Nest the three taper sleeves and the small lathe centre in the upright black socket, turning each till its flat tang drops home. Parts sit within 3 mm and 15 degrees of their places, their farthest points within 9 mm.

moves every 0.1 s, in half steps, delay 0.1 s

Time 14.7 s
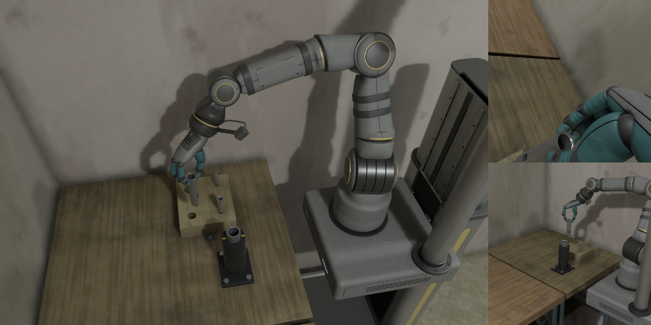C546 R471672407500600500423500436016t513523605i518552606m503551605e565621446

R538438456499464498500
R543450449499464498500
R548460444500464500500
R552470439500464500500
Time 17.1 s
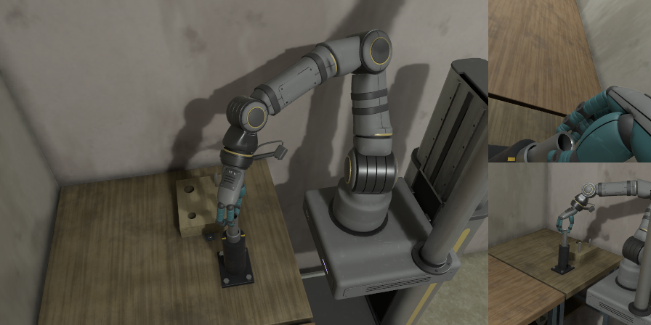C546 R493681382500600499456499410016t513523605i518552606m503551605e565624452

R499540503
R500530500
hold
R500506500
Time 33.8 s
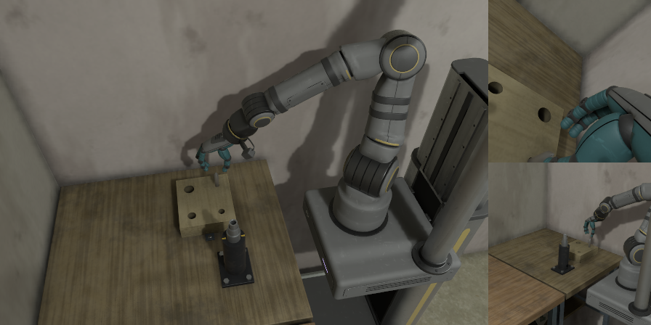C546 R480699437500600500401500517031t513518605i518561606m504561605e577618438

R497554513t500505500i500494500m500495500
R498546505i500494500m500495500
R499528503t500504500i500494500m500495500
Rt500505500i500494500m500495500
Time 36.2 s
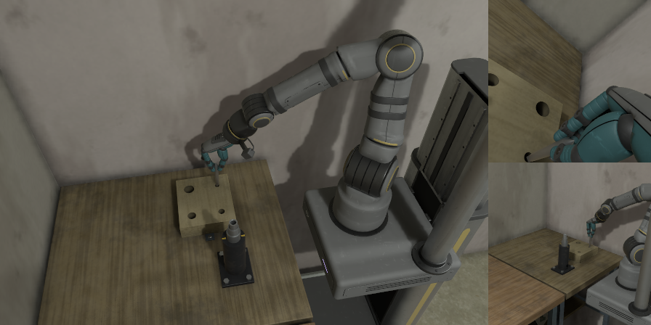C546 R480699439500600500401500517004t512529605i518545606m503546605e577618439

R502460490500512500500
R504438478500518500500
R505420466501524497500e527508509
R506410459499528498500e519514524
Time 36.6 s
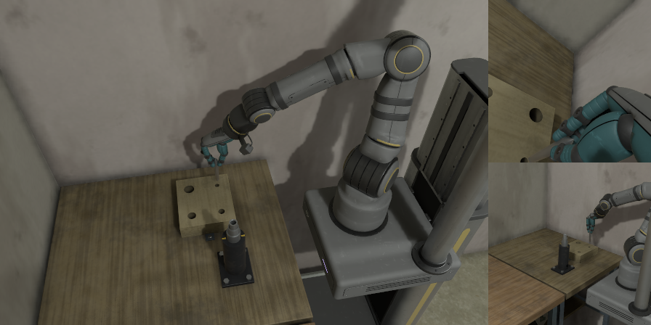C546 R481689435500600500404500527003t512530605i519545606m503546605e581619439

R508408453500530500500e506514533
R510414450500530500500e491510531
R511422443500532500500e477504521
R512430435500532500500e467498506
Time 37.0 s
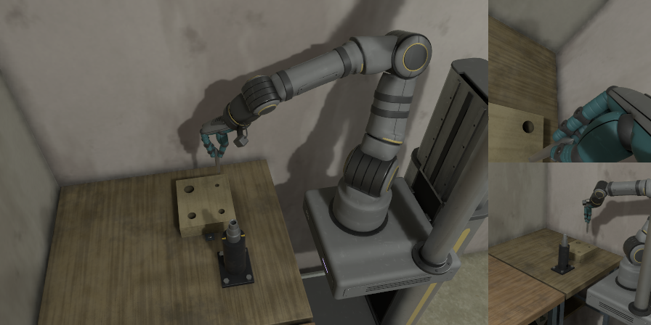C546 R483672426500600500411500546003t512530605i519545606m503546605e581621444

R514440427500532500500e460492491
R516450422501532497500e455488478
R518460417501532497500e451484467
R517470410500532500500e452482455
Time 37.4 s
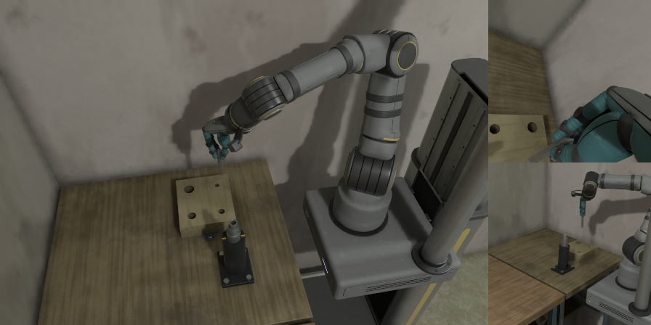C546 R486662411500600500423500564003t512530605i519545606m503546605e573619441

R520480407500532500500e454482445
R519488405500530500500e459482433
R519496409499528498500e467486427
R516502418500528500500e479488421
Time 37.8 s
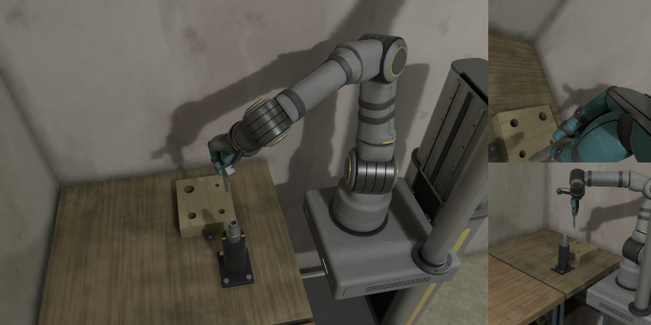C546 R490660394500600500437500578003t512530605i519545606m503546605e565615429

R514506432500524500500
R510510450500516500500
R507512470t503510496
R503510485
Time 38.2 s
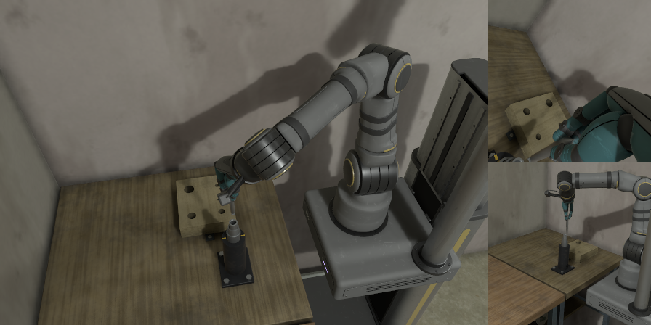C546 R492661383500600501447500585003t512530605i519545606m503546605e564614417

R501506493
hold
hold
hold
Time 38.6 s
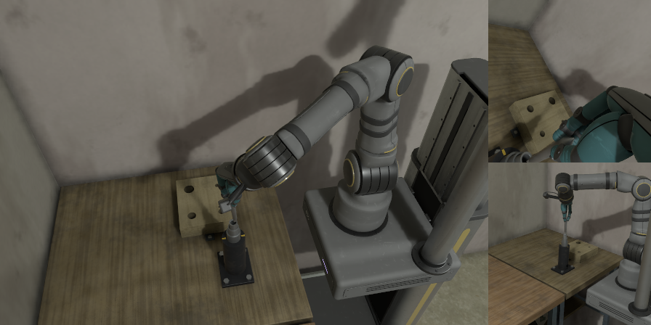C546 R493662382500600500447500585003t512530604i519545606m503546605e564614416

R493502504
R489504505
R491504505
R496504505
R499510503
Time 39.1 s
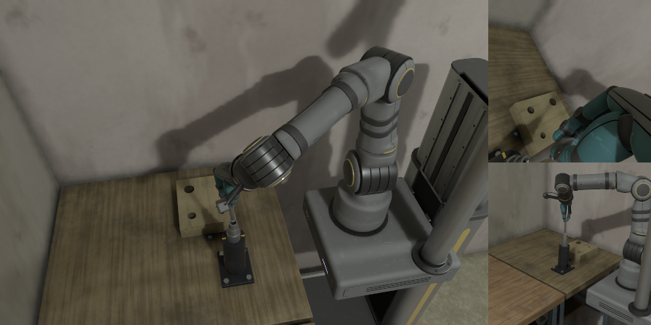C546 R491663382500600500447500585003t512530604i519545606m503546605e564614416

R499516503
hold
R498506501
hold
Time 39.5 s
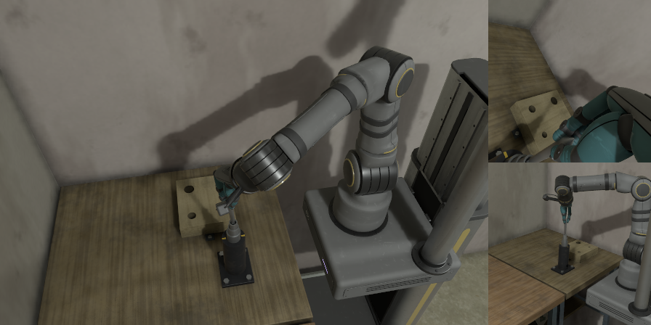C546 R491665383500600500447500585003t512530604i519545606m503546605e564614416

hold
hold
R502516499501500502500t503510497i498491496
R504534500503500505500
R508552498504500507500
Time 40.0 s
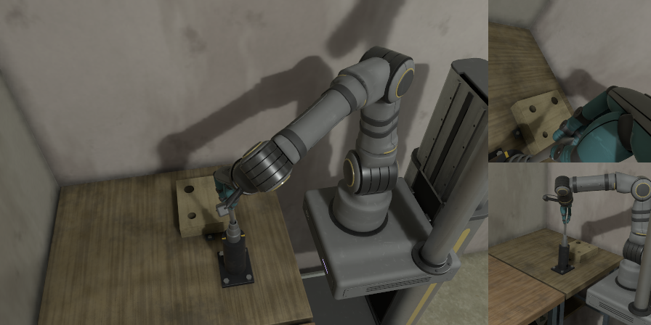C546 R492667382500600501447499585003t512530604i518545606m503546604e564614416

R508556498503500510500
R505550497
R500536500
R499520503
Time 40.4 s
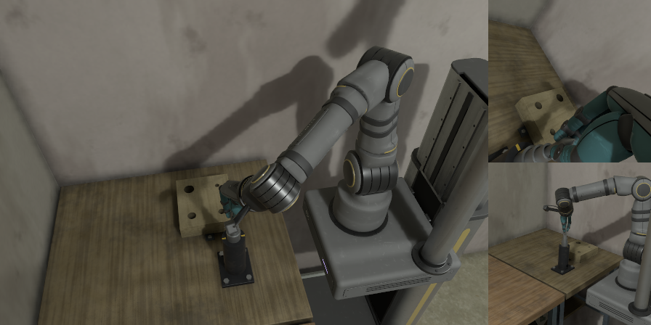C546 R493677382495600503447495585004t513529604i517545606m503546604e564614415

R499508503500500500500
hold
hold
Rt501505499i500496499m500499500
R498498501t499500500i500499500m500499500
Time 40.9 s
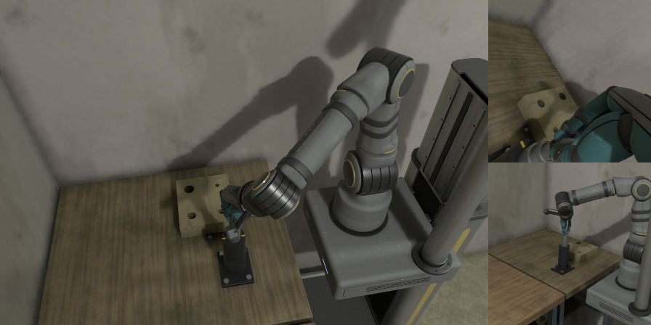C546 R493679382494600503447495585004t513529604i517545606m503546604e564614415

Rt500499500i500501500m500501500
R498494501t500498500i500501500m500502500
R498482501t501498500i500502500m500503500
R500464500t501498500i500503500m500503500
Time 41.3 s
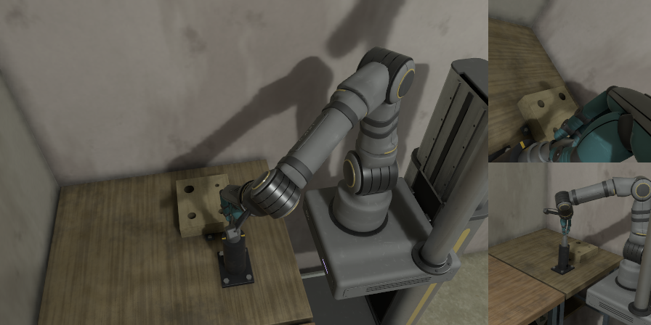C546 R493677382494600503447495585008t512527605i518547606m503548605e564614415

R508444498t500493500i500511499m500509500
R522432495499500498500t500487500i500516499m500514500
R549438486497500495500t500483500i500519500m500516501
R572452479497500490500t500484500i500517500m500517501
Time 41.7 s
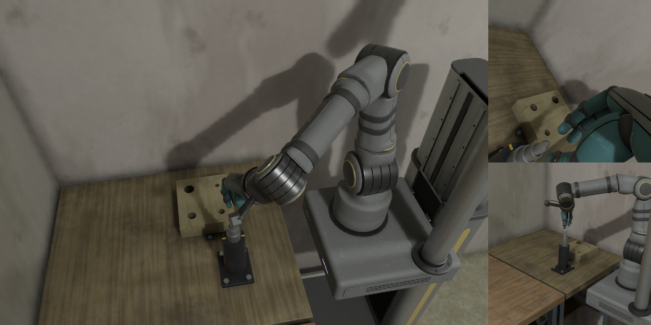C546 R497666380495600502447496585032t513516605i518561606m503560605e563615421

R570470480497500490500t500490500
R554482486m501507500
R526492493498500496500
R510496497
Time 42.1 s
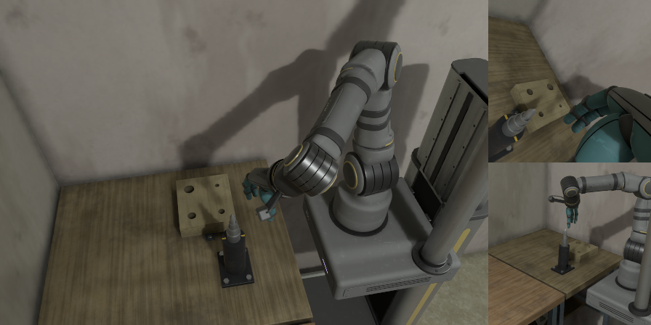C546 R508662377499600500446500584053t512506605i518572606m503572606e562615425

hold
hold
hold
hold
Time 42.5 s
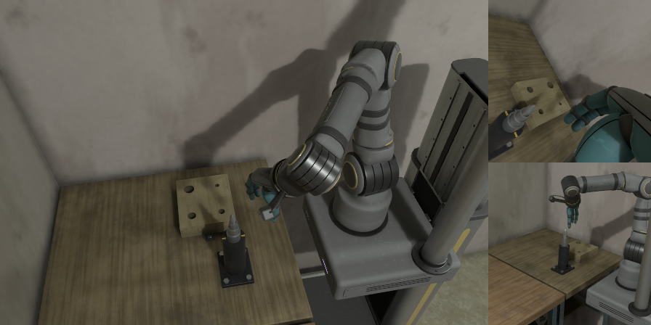C546 R508662377500600500446500584054t512506605i518572606m504572606e562615425

hold
hold
hold
hold
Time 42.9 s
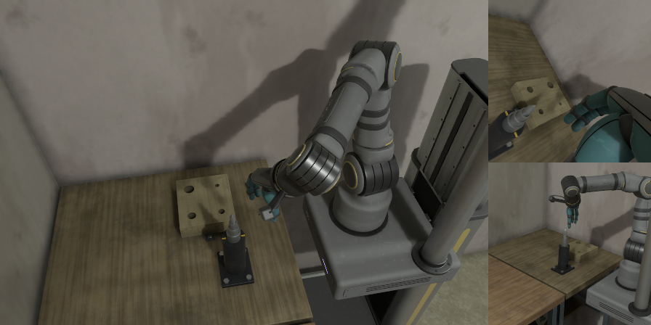C546 R508662377500600500446500584054t512506605i518572606m504572606e562615425

done
